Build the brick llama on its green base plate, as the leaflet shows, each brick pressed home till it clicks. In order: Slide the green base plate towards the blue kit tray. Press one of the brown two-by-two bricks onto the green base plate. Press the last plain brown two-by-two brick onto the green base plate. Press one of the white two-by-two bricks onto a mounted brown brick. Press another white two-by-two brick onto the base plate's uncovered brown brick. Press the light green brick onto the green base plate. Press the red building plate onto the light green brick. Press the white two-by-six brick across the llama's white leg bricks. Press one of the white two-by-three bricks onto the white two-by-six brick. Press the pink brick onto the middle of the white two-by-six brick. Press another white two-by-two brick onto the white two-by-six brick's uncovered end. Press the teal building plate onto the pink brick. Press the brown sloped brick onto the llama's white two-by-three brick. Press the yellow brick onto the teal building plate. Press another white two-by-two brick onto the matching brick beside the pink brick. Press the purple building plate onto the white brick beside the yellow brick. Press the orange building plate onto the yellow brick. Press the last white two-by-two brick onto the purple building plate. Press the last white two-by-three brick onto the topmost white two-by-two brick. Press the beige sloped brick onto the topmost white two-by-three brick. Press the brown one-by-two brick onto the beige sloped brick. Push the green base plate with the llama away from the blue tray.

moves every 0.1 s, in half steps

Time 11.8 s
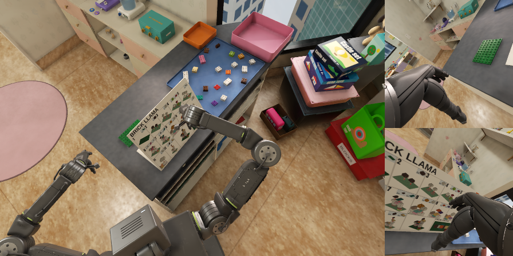C564 R479726371500600500459500591081t513490603i518589604m503590605r489590602l476588586e556693315 L367744326500600500541500409080t513510603i518411604m503410605r489410602l476412586e341700237

R501498497 L501498497
Lm500501500
Li498500500m500516499r500509501l500502501
Li497500500m500537488r500536496l502520506
Li496500500m501548468r502554473l505545497
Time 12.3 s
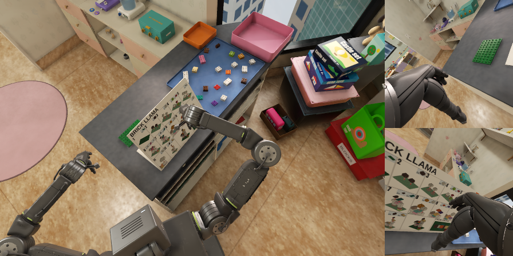C564 R479726371500600500459500591081t513490603i518589604m503590605r489590602l476588586e556693315 L367744326500600500541500409074t513510603i516411604m503437600r489432602l477423590e341700237

Li497500500m502537463r502545457l506552474
Li498500500m502517472r502522461l504534460
Lr501504479l502512467
Lm500501494l500501487
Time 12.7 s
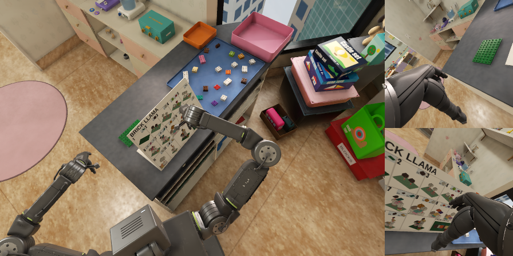C564 R479726371500600500459500591081t513490603i518589604m503590605r489590602l476588586e556693315 L367744326500600500541500409060t513511603i513411604m505463566r492467559l482468553e341700237

Li500501500m500500496r500500496l500500495
L500508489500502500500t500494501i500506501
L497520473500508500500t500489501i500511501
L491542443500520500500t500488501i500515501
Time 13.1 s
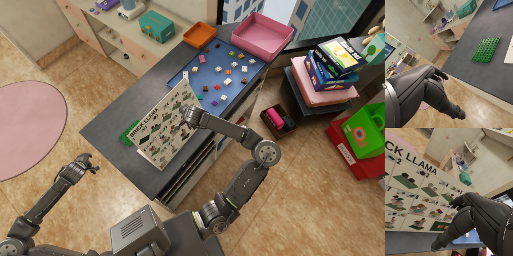C564 R479726372500600500459500591081t513490603i518589604m503590605r489590602l476588586e556693315 L367746324500600500538500408049t513503604i513420605m505463563r492467556l482468550e340701236

L487566412500536500500t500487500i500514500
L485584387500548500500t500489500i500506500
L484592376500554500500t500494500i500504500
L487582388499546498500i500503500
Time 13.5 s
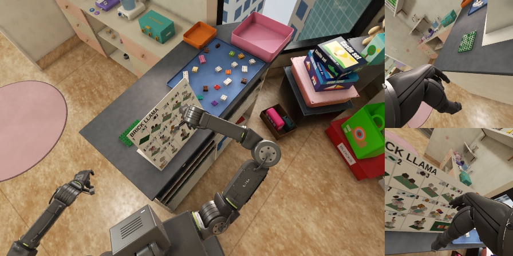C564 R479726371500600500459500591081t513490603i518589604m503590605r489590602l476588586e556693315 L364760306499600500513500401032t513492604i513430605m505463563r492467556l482468550e336712217

L491564413499534498500t500492500i500510500m500500499r500499498l500499499
L496540445499520498500t500499500i500501500r500499500l500499500
L499520472t500493500i500506500r500500499
Lt500502500i500496500r500500501
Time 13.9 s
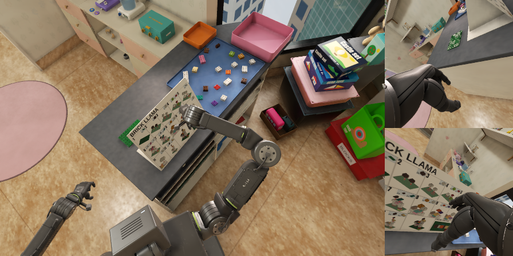C564 R479726371500600500459500591081t513490603i518589604m503590605r489590602l476588586e555693315 L363767297500600500501500400025t513487605i513436605m505463562r492466555l482467550e337720203

Lm500500501
L499500498
hold
hold
B500503495
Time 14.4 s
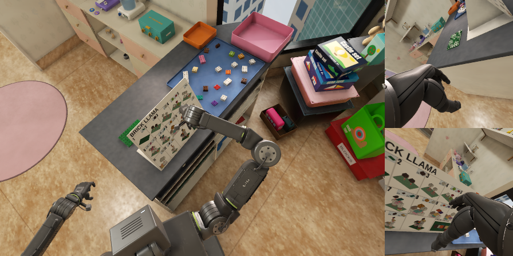C564 R479726371500600500459500591081t513490603i518589604m503590605r489590602l476588586e555693315 L363767297500600500501500400029t513489605i513432605m505463563r492466556l482467550e337721203

B501509488
B501515480
B502520472
B502526464
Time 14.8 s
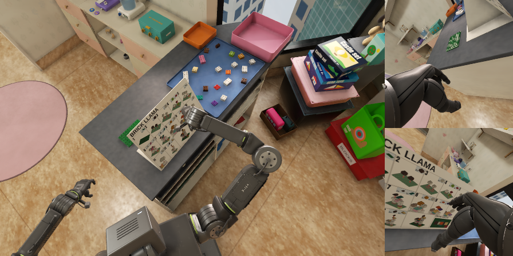C564 R482726369500600500464500593081t513490603i518589604m503590605r489590602l476588586e555693308 L362767301500600500495500400029t513489605i513432605m505463563r492466556l482467550e331721208

B503531457
B504536450
B504540443
B505545437
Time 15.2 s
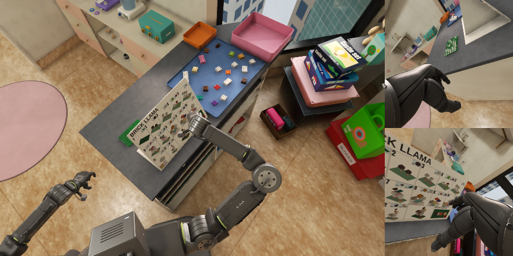C564 R488726361500600500478500598081t513490603i518589604m503590605r489590602l476588586e552693290 L359767311500600500481500402029t513489605i513432605m505463563r492466556l482467550e315720224

B506549432
B507552428
B507554424
B507557420
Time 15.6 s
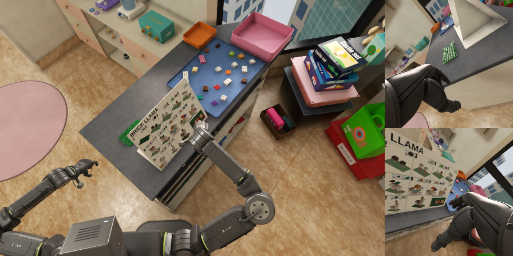C564 R495726348500600500499500600081t513490603i518589604m503590605r489590602l476588586e542693266 L358767326500600500461500408029t513489605i513432605m505463563r492466556l482467550e297720250

B507559418
B508560416
B508560415
B508561415
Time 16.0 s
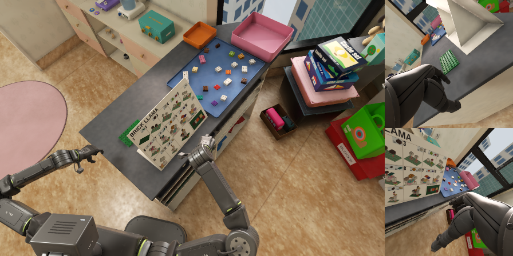C564 R499726331500600500524500597081t513490603i518589604m503590605r489590602l476588586e525693240 L362767344500600500439500421029t513489605i513432605m505463563r492466556l482467550e284720285

B508560416
B508559417
B508557420
B507556423
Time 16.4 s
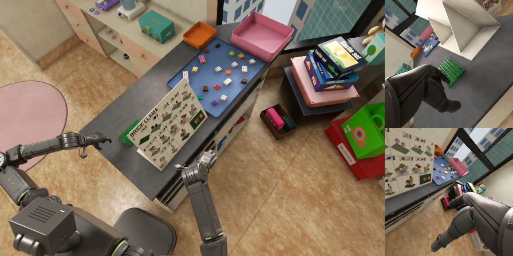C564 R499726314500600500547500588081t513490603i518589604m503590605r489590602l476588586e502693220 L369767360500600500422500438029t513489605i513432605m505463563r492466556l482467550e279720322

B507553426
B506549430
L501498497 B505545436
B505542442
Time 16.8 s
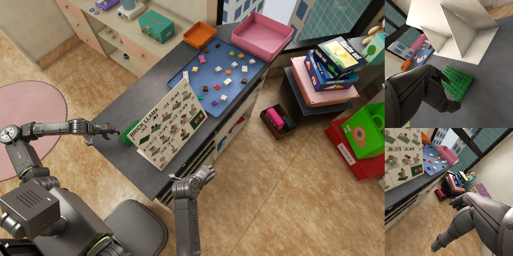C564 R496726301500600500564500577081t513490603i518589604m503590605r489590602l476588586e479693207 L378767372500600500410500455029t513489605i513432605m505463563r492466556l482467550e282720354

B504538448
B503532455
B502527462
B502522470
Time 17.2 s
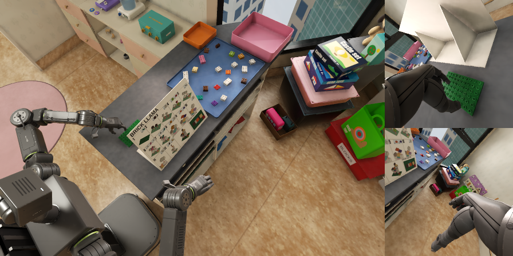C564 R492726292500600500574500567081t513490603i518589604m503590605r489590602l476588586e463693201 L385767379500600500405500468029t513489605i513432605m505463563r492466556l482467550e288720374

B501516478
B501510486
B501504493
hold
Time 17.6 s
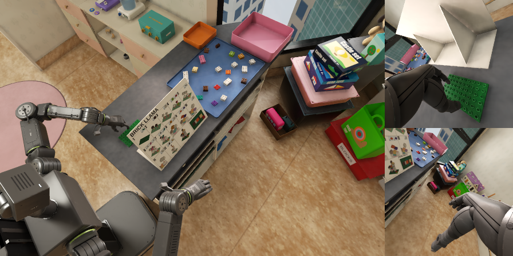C564 R491726289500600500577500564081t513490603i518589604m503590605r489590602l476588586e457693200 L388767381500600500404500473029t513489605i513432605m505463563r492466556l482467550e291720381

hold
hold
hold
hold
